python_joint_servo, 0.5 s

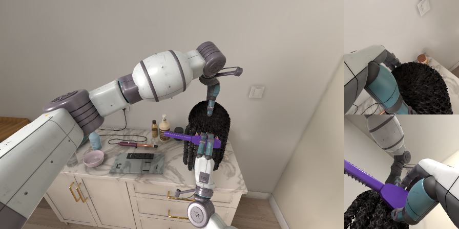R joints 22 20 -38 110 60 57 -67, 646 -83 352, 96 -17 24, -24 1 97, 53, tips 23 19 153, 29 92 155, 6 92 155. L joints 100 17 -72 87 56 -86 54, 787 -110 461, 1 -1 -100, -98 19 -1, 119, tips 22 12 151, 30 -129 153, 6 -130 154. Torso joints 544. Base. Head 6 29. Camera 150 8 751, 87 9 -48, 10 -100 0
right.servo_j([0.383, 0.343, -0.656, 1.915, 1.047, 0.990, -1.178])
right.gripper.move(0.053)
right.move_thumb(0.023, 0.019, 0.153)
right.move_index(0.029, 0.092, 0.155)
right.move_middle(0.006, 0.092, 0.155)
left.servo_j([1.754, 0.294, -1.257, 1.512, 0.979, -1.493, 0.951])
left.gripper.move(0.119)
left.move_thumb(0.022, 0.012, 0.151)
left.move_index(0.030, -0.129, 0.153)
left.move_middle(0.006, -0.130, 0.154)
torso.move(0.544)
base.move(0.000, 0.000, 0.000)
head.move(0.098, 0.498)

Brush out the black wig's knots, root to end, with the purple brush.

right.servo_j([0.468, 0.362, -0.725, 1.709, 0.891, 1.187, -0.994])
right.gripper.move(0.038)
right.move_thumb(0.027, 0.072, 0.136)
right.move_index(0.029, 0.057, 0.144)
right.move_middle(0.007, 0.072, 0.149)
left.servo_j([1.751, 0.298, -1.261, 1.517, 0.979, -1.501, 0.956])
left.gripper.move(0.106)
left.move_thumb(0.021, 0.009, 0.151)
left.move_index(0.027, -0.112, 0.157)
left.move_middle(0.006, -0.125, 0.155)
torso.move(0.543)
